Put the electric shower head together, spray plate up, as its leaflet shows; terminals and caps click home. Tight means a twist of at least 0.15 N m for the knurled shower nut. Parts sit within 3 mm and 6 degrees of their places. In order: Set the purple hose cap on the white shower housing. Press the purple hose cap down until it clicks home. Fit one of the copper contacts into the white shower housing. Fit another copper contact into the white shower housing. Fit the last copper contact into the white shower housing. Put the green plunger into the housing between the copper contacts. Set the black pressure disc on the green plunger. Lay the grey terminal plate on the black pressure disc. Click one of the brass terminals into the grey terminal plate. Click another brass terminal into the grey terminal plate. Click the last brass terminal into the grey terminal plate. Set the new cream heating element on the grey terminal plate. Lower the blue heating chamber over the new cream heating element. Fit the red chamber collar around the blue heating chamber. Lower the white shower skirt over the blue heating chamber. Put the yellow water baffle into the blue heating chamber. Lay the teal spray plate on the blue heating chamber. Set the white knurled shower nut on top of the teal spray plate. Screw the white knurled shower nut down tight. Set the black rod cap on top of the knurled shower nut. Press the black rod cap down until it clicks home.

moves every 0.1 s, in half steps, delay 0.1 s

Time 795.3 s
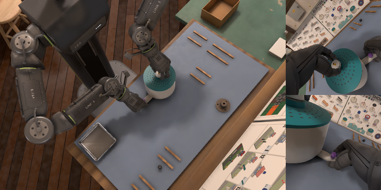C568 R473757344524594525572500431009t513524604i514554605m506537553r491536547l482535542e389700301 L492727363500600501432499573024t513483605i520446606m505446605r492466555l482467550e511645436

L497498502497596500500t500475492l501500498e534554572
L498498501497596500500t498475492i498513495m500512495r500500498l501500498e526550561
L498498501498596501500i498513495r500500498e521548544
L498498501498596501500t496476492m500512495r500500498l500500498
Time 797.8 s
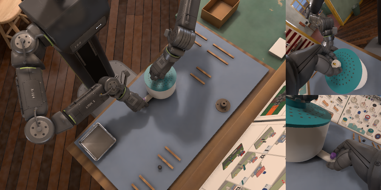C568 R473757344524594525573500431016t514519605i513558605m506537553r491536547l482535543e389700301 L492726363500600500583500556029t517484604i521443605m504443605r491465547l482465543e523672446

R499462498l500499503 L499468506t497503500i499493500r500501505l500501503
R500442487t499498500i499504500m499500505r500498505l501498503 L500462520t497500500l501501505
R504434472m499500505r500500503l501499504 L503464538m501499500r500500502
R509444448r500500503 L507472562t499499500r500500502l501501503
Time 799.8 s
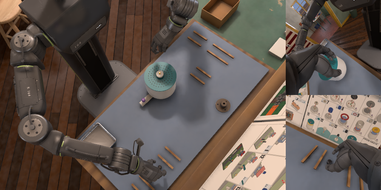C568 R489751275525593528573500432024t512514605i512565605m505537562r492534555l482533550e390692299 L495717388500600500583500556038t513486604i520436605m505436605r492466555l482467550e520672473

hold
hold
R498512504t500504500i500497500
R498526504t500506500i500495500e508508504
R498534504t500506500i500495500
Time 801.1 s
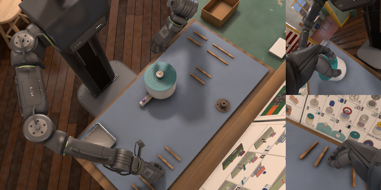C568 R489758275525593527573500432005t513527605i513553606m505537563r492534555l482533550e392695300 L495717388500600500583500556038t513486604i520436605m505436605r492466555l482467550e520672473

Rt501508497i501491497m500500498r500500498l500501498
Rt501513495i502488495m500500497l501500498
R497496502r500500498l501500498
R498482504t501508498i501493498m500500497r500500498l501500498
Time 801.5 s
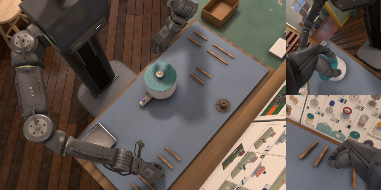C568 R489758275525593527573500432003t513528604i513551605m505537560r492534553l482533548e392695300 L495717388500600500583500556038t513486604i520436605m505436605r492466555l482467550e520672473

R497468510t500504499i500496499r500500498
R500458527502498499500m500500497r500500498l500500498
R500458550502494499500i501495498r500500498
R502456579500490500500t501505499m500500498r500501498l500501499
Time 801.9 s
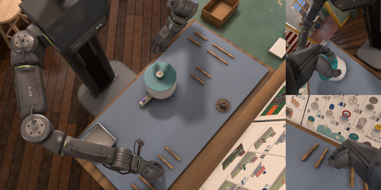C568 R489754276525593527573500432004t513528604i513552605m505537558r492534551l482533546e391693300 L495717388500600500583500556038t513486604i520436605m505436605r492466555l482467550e520672473

R503454600500486500500t501506498i501494498e484468495
R505450616500484500500t502508498i501493498m500500499r500501499l500501499e492468496
R506450624500484500500t502509498i501492498m500500498r500501498l500501499e493470498
R504450625500484500500t501510497i501490497l500501498e504476499
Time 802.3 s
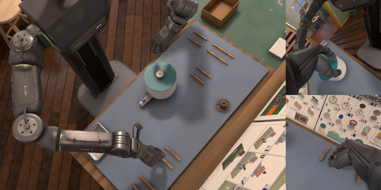C568 R490745294523593529579500438003t513528604i513552605m505537556r492535549l482534545e387686298 L495717388500600500583500556038t513486604i520436605m505436605r492466555l482467550e520672473

R504450625501484502500t501511497i501489497m500500498e510476500
R504448625503484500500t501511496i502488496r500500499
R505448626503482500500m500501499
R505448626502482499500i502489496
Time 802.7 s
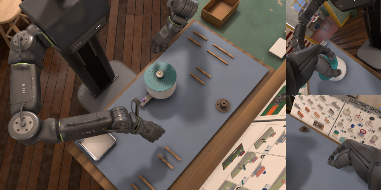C568 R490736316521593531584500445003t513529604i513552605m505537553r492536548l482535543e389682299 L495717388500600500583500556038t513486604i520436605m505436605r492466555l482467550e520673473

R505450626500482500500
R504450625500484500500e547472512
R504450625501484502500
R503450623501484502500
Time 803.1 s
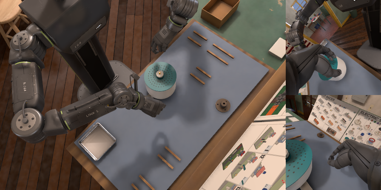C568 R491727337517593533589500454003t513529604i513551605m505538553r492536548l482535543e396678300 L495717388500600500583500556038t513486604i520436605m505436605r492466555l482467550e520672473

R504452618500484500500
R503458603502486499500
R501470582502488499500
R499488556
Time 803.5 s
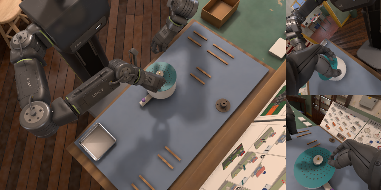C568 R492720357514593534593500462003t513529604i513551605m505538553r492536547l482535543e405674304 L495717389500600500583500556038t513486604i520436605m505436605r492466555l482467550e520672473

R498506531e519496508
R498510514500498500500t501507498i500493498e512500506
Rt501504499i500496499m500499501
Rm500499502r500500501l500499501
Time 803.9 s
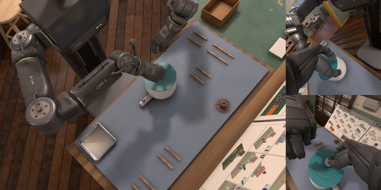C568 R492720363513593535594500465004t513528604i513552605m505538553r492536547l482535543e407674305 L495717388500600500583500556038t513486604i520436605m505436605r492466555l482467550e520672473

hold
Rm500500502r500499502l500499502
hold
hold
hold
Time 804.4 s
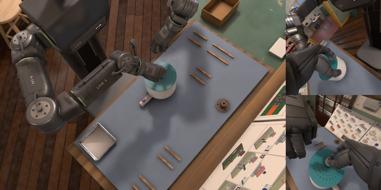C568 R492720363513593535594500465004t513528604i513552605m505537556r492535550l482534545e407674305 L495717388500600500583500556038t513486604i520436605m505436605r492466555l482467550e520672473

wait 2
R497506500499500498500
R497510500498500497500
R497516500498500497500
R497516500
hold
